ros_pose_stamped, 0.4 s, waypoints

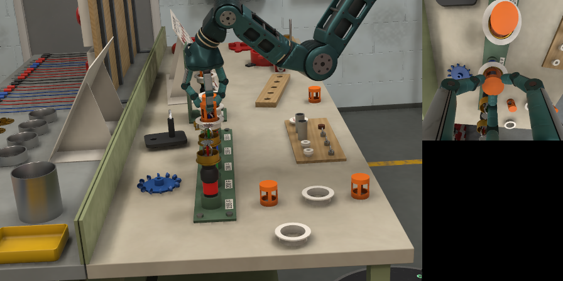R 534 123 185, -1 -3 -100, -96 29 0, 34, tips 0 -24 151, 22 13 151, -22 13 151. Base. Camera 346 1665 668, 11 -93 -35, -99 -9 -7
pose: {position: {x: 0.5342, y: 0.1229, z: 0.1847}, orientation: {x: 0.596, y: -0.803, z: 0.007, w: 0.012}}
gripper: {position: 0.0337}
thumb: {thumb_x: 0.0000, thumb_y: -0.0241, thumb_z: 0.1513}
index: {index_x: 0.0225, index_y: 0.0130, index_z: 0.1514}
middle: {middle_x: -0.0219, middle_y: 0.0126, middle_z: 0.1513}
base: {forward: 0.0000, left: 0.0000, turn_left: 0.000}

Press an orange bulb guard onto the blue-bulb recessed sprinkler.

pose: {position: {x: 0.5343, y: 0.1231, z: 0.1725}, orientation: {x: 0.596, y: -0.803, z: 0.008, w: 0.011}}
gripper: {position: 0.0191}
thumb: {thumb_x: 0.0000, thumb_y: 0.0019, thumb_z: 0.1373}
index: {index_x: -0.0093, index_y: -0.0069, index_z: 0.1287}
middle: {middle_x: 0.0100, middle_y: -0.0053, middle_z: 0.1304}
base: {forward: -0.0001, left: 0.0000, turn_left: 0.000}
